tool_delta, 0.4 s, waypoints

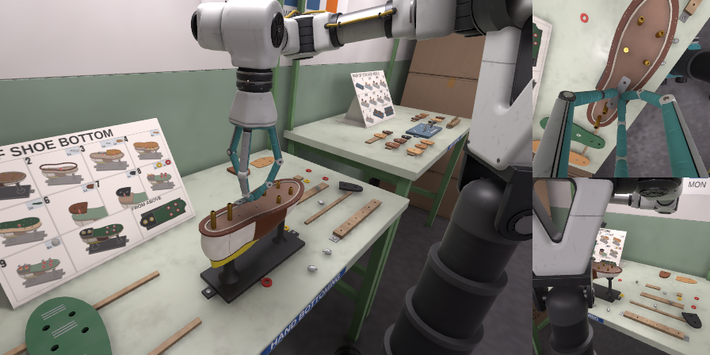R -16 280 474, 0 100 0, 72 0 -70, 6, tips 0 -13 198, 3 5 198, -7 5 197. Base. Camera 482, 2 45 89, 100 -5 0

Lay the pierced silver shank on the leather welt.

R500500521500499500494t500504498i496495498m503498499 B500500500
